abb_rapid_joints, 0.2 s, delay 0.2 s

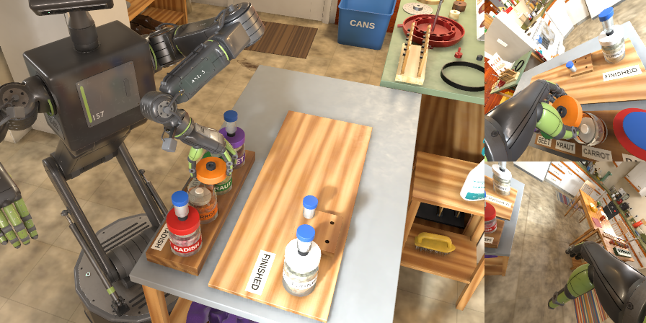R joints 52 82 -10 128 87 -98 39, 359 -353 280, 0 0 -100, 100 0 0, 96, tips 15 -12 123, 21 106 124, 4 106 125, -13 107 122, -28 104 102. L joints 120 14 -109 108 93 -102 143, 426 75 188, 0 1 -100, -55 -84 -1, 71, tips 16 -4 125, 21 -89 126, 4 -92 125, -13 -88 122, -28 -90 109. Torso joints 377. Base. Camera 1112 -414 991, -56 48 -68, 65 76 0
T_ROB_R: MoveAbsJ [51.8,82.2,-10.3,127.8,86.9,-98.3,39.3], vmax, fine, tool0;
T_ROB_R: g_MoveTo 96.0;
T_ROB_R: Set_thumb [14.9,-12.0,123.1];
T_ROB_R: Set_index [21.1,105.6,124.2];
T_ROB_R: Set_middle [3.9,106.3,125.3];
T_ROB_R: Set_ring [-12.5,106.7,121.6];
T_ROB_R: Set_little [-28.1,104.4,102.2];
T_ROB_L: MoveAbsJ [120.2,13.6,-109.1,108.0,93.4,-101.7,143.2], vmax, fine, tool0;
T_ROB_L: g_MoveTo 71.0;
T_ROB_L: Set_thumb [15.6,-4.5,125.0];
T_ROB_L: Set_index [20.7,-89.0,126.2];
T_ROB_L: Set_middle [3.6,-92.1,125.3];
T_ROB_L: Set_ring [-12.9,-88.3,121.8];
T_ROB_L: Set_little [-28.0,-90.3,108.9];
Set_torso [376.7];
Set_base [0.0,0.0,0.0];

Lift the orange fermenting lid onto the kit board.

T_ROB_R: MoveAbsJ [51.6,82.4,-10.2,127.7,86.9,-98.1,39.2], vmax, fine, tool0;
T_ROB_L: MoveAbsJ [120.6,29.5,-117.0,115.0,81.4,-93.8,130.4], vmax, fine, tool0;
T_ROB_L: g_MoveTo 56.3;
T_ROB_L: Set_thumb [16.8,-38.5,120.9];
T_ROB_L: Set_index [20.1,-73.2,126.2];
T_ROB_L: Set_middle [4.5,-80.3,124.4];
T_ROB_L: Set_ring [-12.0,-83.7,121.8];
T_ROB_L: Set_little [-27.9,-90.2,109.2];
Set_base [-0.1,-0.2,0.0];
